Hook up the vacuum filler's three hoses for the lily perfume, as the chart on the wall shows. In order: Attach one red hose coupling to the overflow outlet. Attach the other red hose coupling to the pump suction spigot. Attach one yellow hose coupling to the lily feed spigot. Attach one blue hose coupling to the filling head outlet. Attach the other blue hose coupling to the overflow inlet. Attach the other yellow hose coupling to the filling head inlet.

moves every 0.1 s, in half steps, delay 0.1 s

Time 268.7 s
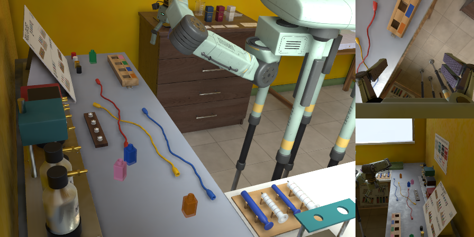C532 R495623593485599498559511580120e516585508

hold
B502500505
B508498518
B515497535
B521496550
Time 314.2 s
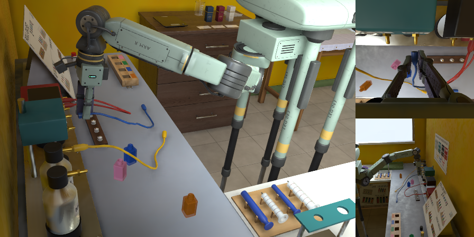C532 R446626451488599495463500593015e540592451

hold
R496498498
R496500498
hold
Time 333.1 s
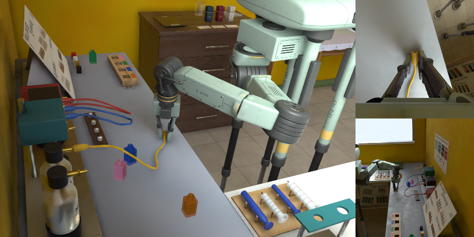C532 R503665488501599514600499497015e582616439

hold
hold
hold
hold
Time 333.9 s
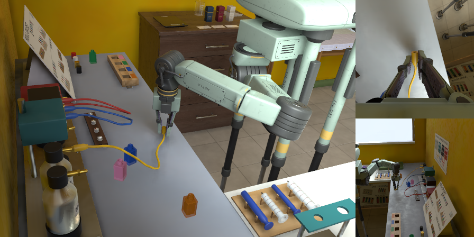C532 R501656487495599510600505504014e583611440

R470432465480454530500
R464432458479448537500
R462434457484446541500
R459436454488442543500
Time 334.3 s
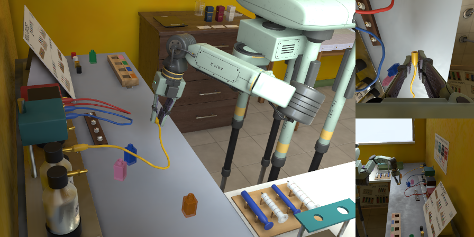C532 R494642479471595490587531537014e590601443

R456442452495442541500
R455448449499444541500
R452452446506442542500
R453458444510442542500
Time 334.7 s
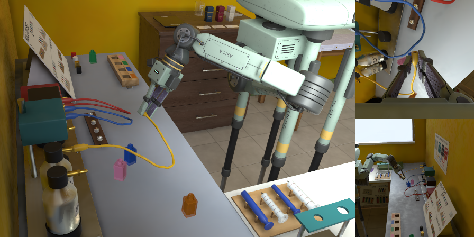C532 R485630468452583472552552568014e593596445

R451462443514444541500
R448464440520444539500
R444468438527444532500
R440478438537446521500
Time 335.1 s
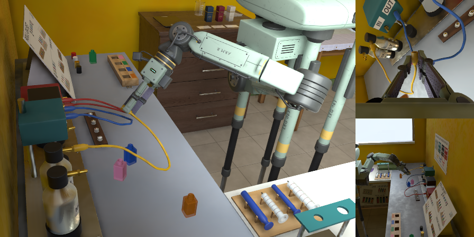C532 R474623455445574462505548588014e589595445

R440492443544452500500
R445502447549456483500
R450510456548464471500
R454514464546468466500
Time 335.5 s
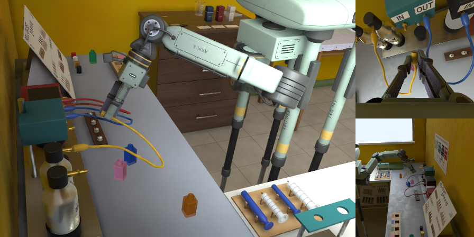C532 R462622444463590475477517596014e570592444

R462514472538474469500
R467510476530480472500
R471508481517486481500
R472506485509492489500
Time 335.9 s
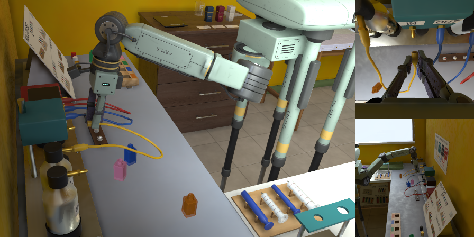C532 R454625438485599494464501593014e549592448

R478502490
R485500494501500498500
R493500497
R497500497
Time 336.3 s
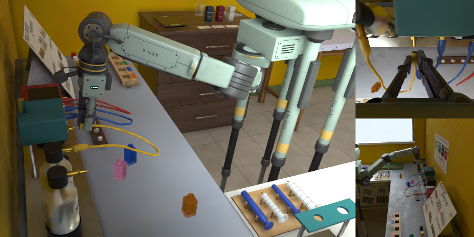C532 R451625437488599495463500593014e544592449

R498500499
R498500499
hold
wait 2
R495500498502500495500
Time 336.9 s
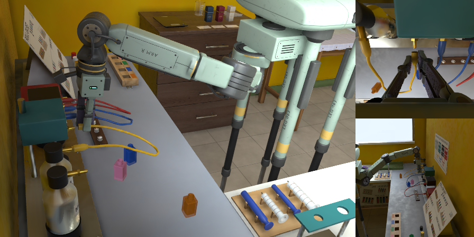C532 R451625437487599495463500593014e544592450

R491500496505500489500
R488500497
R491500496
R493500497
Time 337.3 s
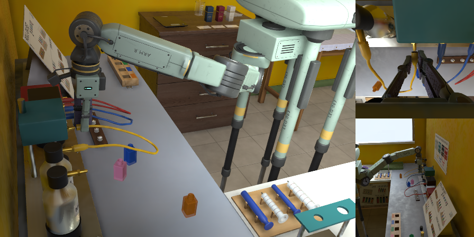C532 R449626436492600497463500593014e538592452

R491500496
R487500494
R485500494
R483500495
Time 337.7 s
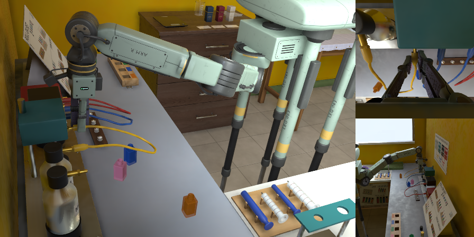C532 R447625435493600498463500593014e535592453

R481500494
R479500493
R479500493
R484500493
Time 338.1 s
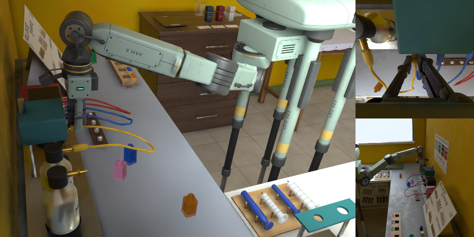C532 R445625434494600498463500593014e532593455

hold
R493500497
R498500499
R502500501
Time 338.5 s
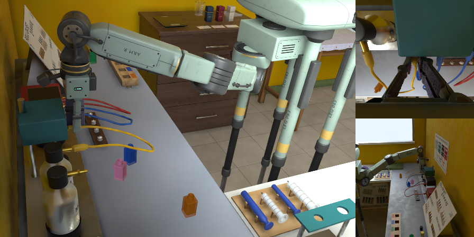C532 R445625434493600498463500593014e533593455

R504500502
hold
hold
R502500501501502498516
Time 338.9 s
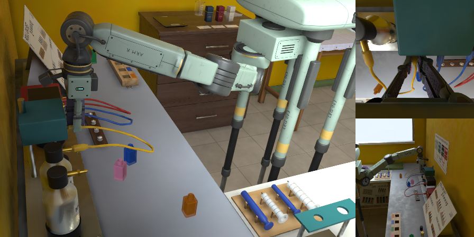C532 R445625434492600497463500593014e534592454

hold
R502500501500500500500
hold
hold
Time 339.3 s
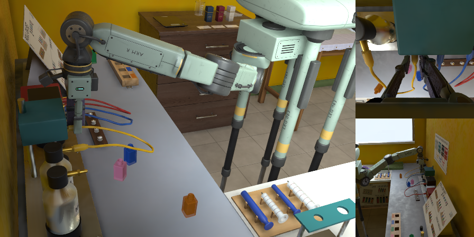C532 R445625434492600497464500593030e534593454

hold
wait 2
R507476503499500502500
R516448507496500505511
R534428513487498520500
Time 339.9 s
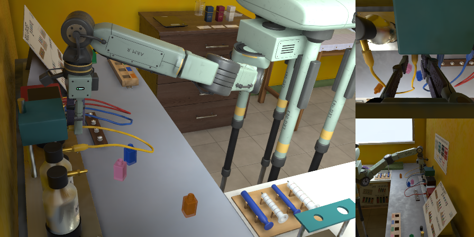C532 R446622435491600497464500593030e536590454

R549430522478498534519e622470467
R564448537474500539500e641494460
R570468553472500538500e633520463
R572484565474498539505e628524474
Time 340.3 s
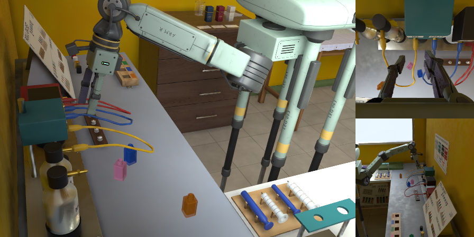C532 R457609441469593480462507592050e563588447

R580490575473500541500e629522485
R580496577475500537505e615520496
R573500572477500531500
R556500556483500523500
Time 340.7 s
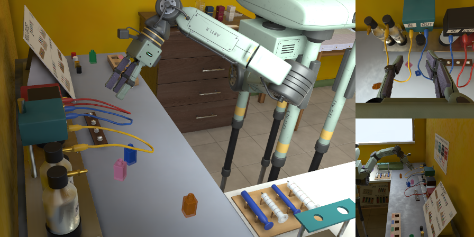C532 R474607456445574462458515589058e587592446

R539500539488500517500
R524500524493500510500
R510500511
R501500503502502501503
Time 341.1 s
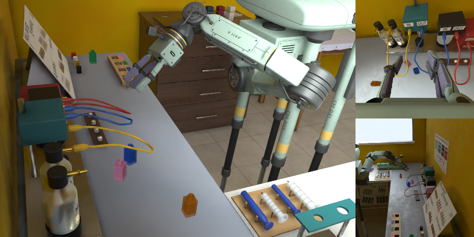C532 R481607464437564456456517588058e594593447

hold
R500500500500500500500
hold
hold
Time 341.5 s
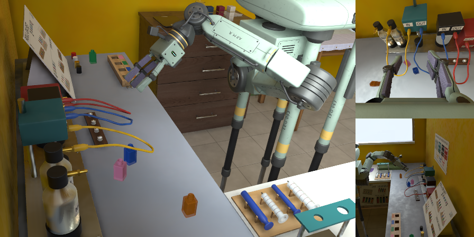C532 R481607464437564456456517588061e594593446

hold
hold
hold
hold
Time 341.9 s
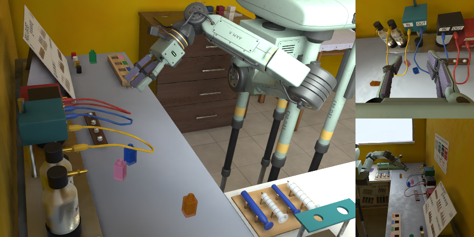C532 R481607464437564456456517588061e594593446

hold
hold
hold
hold
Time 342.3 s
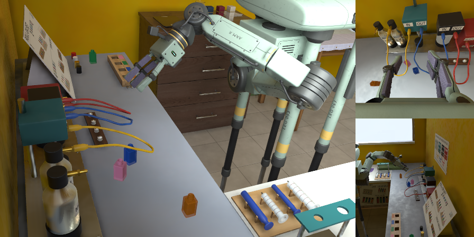C532 R481607464437564456456517588061e594593446

done
